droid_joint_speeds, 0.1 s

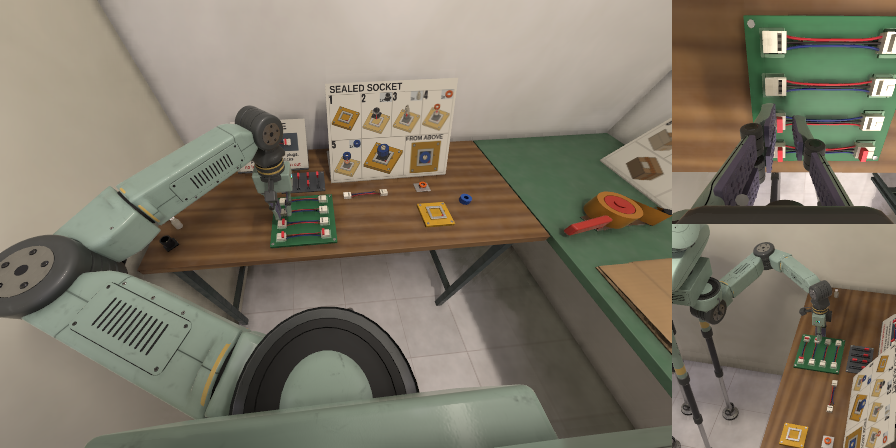R joints -71 95 83 114 83 95 136, 659 104 844, 0 0 -100, 0 -100 0, 17. Torso joints 603. Base. Camera 230 -7 1325, 61 -6 -79, -9 -100 0

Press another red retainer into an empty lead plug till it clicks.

[0.63, 0.05, 0.08, -0.70, 0.04, -0.01, 0.08, 0.85, 0.000, 0.000, 0.000, 0.00]
